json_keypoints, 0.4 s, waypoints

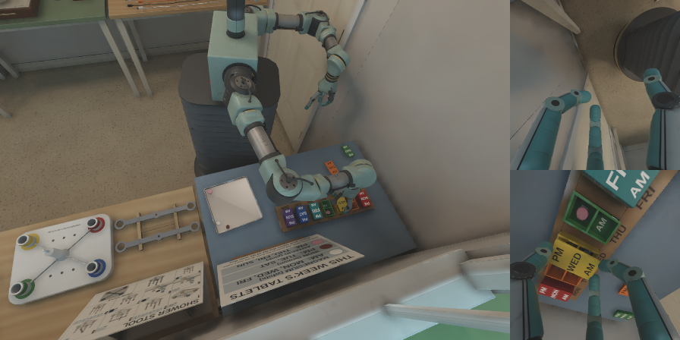R 479 -467 64, 9 8 -99, -25 97 6, 53, tips 0 -75 147, 14 6 148, -13 6 147. L 455 23 99, 0 0 -100, -88 -47 0, 61, tips 0 85 146, 13 -8 146, -14 -7 146. Base. Camera 53 -836 959, 7 47 -88, 100 0 7
{"right": {"points": [467.8, -476.6, 183.4, 488.1, -502.1, 62.2, 469.5, -431.2, 66.5], "thumb": [0.0, -74.8, 147.4], "index": [13.6, 5.9, 147.6], "middle": [-13.0, 6.1, 146.7]}, "left": {"points": [454.8, 22.4, 218.6, 419.0, 3.6, 98.6, 490.7, 41.6, 98.7], "thumb": [0.0, 84.6, 145.8], "index": [13.3, -7.6, 146.4], "middle": [-13.8, -7.5, 146.3]}, "base": [0.0, 0.0, 0.000]}

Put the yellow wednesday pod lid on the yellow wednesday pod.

{"right": {"points": [469.7, -480.0, 178.0, 486.9, -497.2, 56.9, 471.2, -441.1, 60.8], "thumb": [0.0, -52.7, 150.6], "index": [10.7, -6.8, 143.4], "middle": [-9.7, -6.7, 142.1]}, "left": {"points": [454.9, 22.1, 218.6, 419.1, 3.3, 98.6, 490.8, 41.2, 98.7], "thumb": [0.0, 84.7, 145.8], "index": [13.3, -7.1, 146.4], "middle": [-13.9, -7.4, 146.4]}}
